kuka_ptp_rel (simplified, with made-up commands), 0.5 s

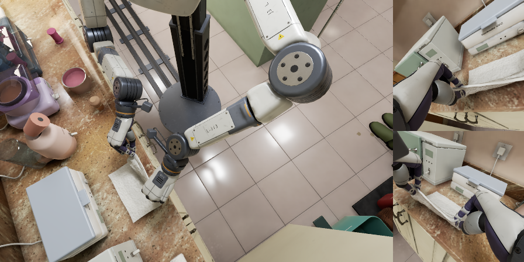R joints 19 7 -51 99 -21 -67 80, 542 51 89, 32 34 -88, 93 -29 23, 0, tips 6 42 123, 18 48 125, 6 45 63, -10 43 56, -22 42 51. L joints 88 40 -128 94 8 -30 102, 632 179 92, 23 -7 -97, -93 29 -24, 0, tips 15 -37 125, 18 -53 126, 6 -45 63, -10 -43 56, -22 -41 51. Torso joints 841. Base. Camera 633 346 817, -31 -15 -94, -36 93 -3

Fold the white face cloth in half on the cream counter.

R: PTP_REL {A1 9.67, A2 1.10, A3 5.11, A4 -9.16, A5 25.20, A6 -4.08, A7 -5.00}
R: GRIP(0.2)
L: PTP_REL {A1 7.84, A2 -19.60, A3 -17.06, A4 -18.60, A5 47.94, A6 14.68, A7 -23.84}
